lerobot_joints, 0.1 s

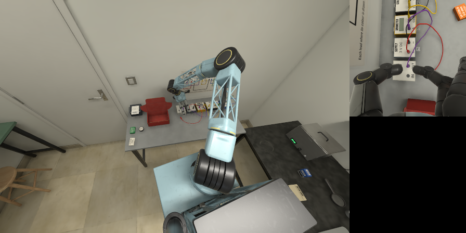R joints 38 64 47 101 92 -66 69, 740 -189 169, 4 -47 -88, -97 20 -15, 22, tips 0 -24 158, 30 125 156, 0 22 160, -30 125 157. Torso joints 683. Camera 10 179 1026, 56 -20 -80, -34 -94 0
{"j1.pos": 38.5, "j2.pos": 64.0, "j3.pos": 47.0, "j4.pos": 100.6, "j5.pos": 91.7, "j6.pos": -66.4, "j7.pos": 68.6, "grip.pos": 15, "thumb_x.pos": 0.0, "thumb_y.pos": -24.0, "thumb_z.pos": 157.6, "index_x.pos": 30.3, "index_y.pos": 125.0, "index_z.pos": 156.5, "middle_x.pos": 0.0, "middle_y.pos": 21.7, "middle_z.pos": 159.7, "ring_x.pos": -30.3, "ring_y.pos": 124.7, "ring_z.pos": 156.8, "t1.pos": 683.1}

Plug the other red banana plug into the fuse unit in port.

{"j1.pos": 42.2, "j2.pos": 64.2, "j3.pos": 50.7, "j4.pos": 100.6, "j5.pos": 95.7, "j6.pos": -63.8, "j7.pos": 71.2, "grip.pos": 14, "thumb_x.pos": 0.0, "thumb_y.pos": -24.5, "thumb_z.pos": 157.5, "index_x.pos": 30.3, "index_y.pos": 125.5, "index_z.pos": 156.0, "middle_x.pos": 0.0, "middle_y.pos": 22.5, "middle_z.pos": 159.7, "ring_x.pos": -30.3, "ring_y.pos": 124.7, "ring_z.pos": 156.8, "t1.pos": 682.6}
